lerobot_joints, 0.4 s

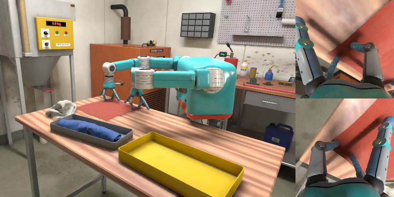R joints 84 40 -75 64 91 -85 -9, 588 -207 17, 0 0 -100, 65 76 0, 42, tips 0 -28 123, 94 0 110, 0 28 123, -96 0 109. L joints 91 17 -77 88 -92 86 137, 399 -42 16, -1 0 -100, 66 75 0, 43, tips 0 28 123, 96 0 108, 0 -28 123, -96 0 109. Torso joints 381. Base. Camera 406 1247 450, -6 -96 -28, -100 5 4
{"right_j1.pos": 84.2, "right_j2.pos": 39.5, "right_j3.pos": -75.4, "right_j4.pos": 63.6, "right_j5.pos": 90.9, "right_j6.pos": -85.0, "right_j7.pos": -8.8, "right_grip.pos": 33, "right_thumb_x.pos": 0.0, "right_thumb_y.pos": -27.8, "right_thumb_z.pos": 123.0, "right_index_x.pos": 94.5, "right_index_y.pos": 0.0, "right_index_z.pos": 110.2, "right_middle_x.pos": 0.0, "right_middle_y.pos": 27.7, "right_middle_z.pos": 123.3, "right_ring_x.pos": -95.9, "right_ring_y.pos": 0.0, "right_ring_z.pos": 108.7, "left_j1.pos": 90.9, "left_j2.pos": 16.7, "left_j3.pos": -77.1, "left_j4.pos": 87.6, "left_j5.pos": -91.6, "left_j6.pos": 85.8, "left_j7.pos": 137.3, "left_grip.pos": 34, "left_thumb_x.pos": 0.0, "left_thumb_y.pos": 28.1, "left_thumb_z.pos": 122.9, "left_index_x.pos": 96.3, "left_index_y.pos": 0.0, "left_index_z.pos": 108.3, "left_middle_x.pos": 0.0, "left_middle_y.pos": -27.9, "left_middle_z.pos": 123.0, "left_ring_x.pos": -95.8, "left_ring_y.pos": 0.0, "left_ring_z.pos": 109.0, "t1.pos": 380.6, "forward.pos": 0.0, "left.pos": 0.0, "turn_left.pos": 0.0}

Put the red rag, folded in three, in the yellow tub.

{"right_j1.pos": 83.4, "right_j2.pos": 39.0, "right_j3.pos": -75.6, "right_j4.pos": 62.9, "right_j5.pos": 90.5, "right_j6.pos": -84.2, "right_j7.pos": -9.2, "right_grip.pos": 34, "right_thumb_x.pos": 0.0, "right_thumb_y.pos": -28.0, "right_thumb_z.pos": 123.0, "right_index_x.pos": 96.6, "right_index_y.pos": 0.0, "right_index_z.pos": 108.2, "right_middle_x.pos": 0.0, "right_middle_y.pos": 28.1, "right_middle_z.pos": 123.4, "right_ring_x.pos": -96.0, "right_ring_y.pos": 0.0, "right_ring_z.pos": 108.8, "left_j1.pos": 90.1, "left_j2.pos": 16.4, "left_j3.pos": -77.9, "left_j4.pos": 87.3, "left_j5.pos": -92.5, "left_j6.pos": 84.9, "left_j7.pos": 137.2, "left_grip.pos": 32, "left_thumb_x.pos": 0.0, "left_thumb_y.pos": 26.1, "left_thumb_z.pos": 122.3, "left_index_x.pos": 95.4, "left_index_y.pos": 0.0, "left_index_z.pos": 109.3, "left_middle_x.pos": 0.0, "left_middle_y.pos": -25.2, "left_middle_z.pos": 122.1, "left_ring_x.pos": -95.7, "left_ring_y.pos": 0.0, "left_ring_z.pos": 108.8, "t1.pos": 380.3, "forward.pos": 0.0, "left.pos": 0.0, "turn_left.pos": 0.0}
